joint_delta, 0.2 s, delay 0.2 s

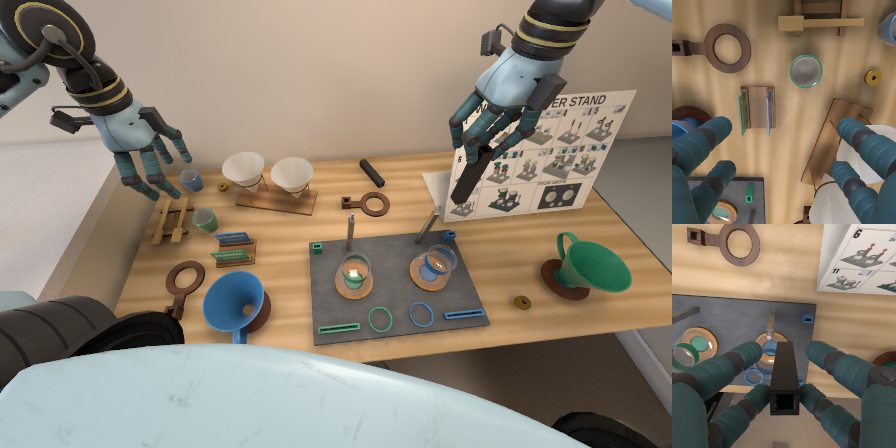R joints 117 37 -94 93 111 -101 125, 468 -147 1086, 0 -1 -100, 38 -93 1, 30, tips 19 -23 131, 19 23 131, -19 18 132, -19 -17 132. L joints 122 89 -103 120 -79 106 50, 364 379 1020, 0 -1 -100, 95 30 0, 74, tips 18 45 131, 19 -45 131, -19 -45 131, -19 45 131. Torso joints 649. Base. Head 12 57. Camera 121 16 1335, 53 11 -84, 20 -98 0

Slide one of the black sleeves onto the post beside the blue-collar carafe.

R489484495518502528575500i500500500m500499499r500501499 Lt500500500i500499500m500500500r500501500 B500500500
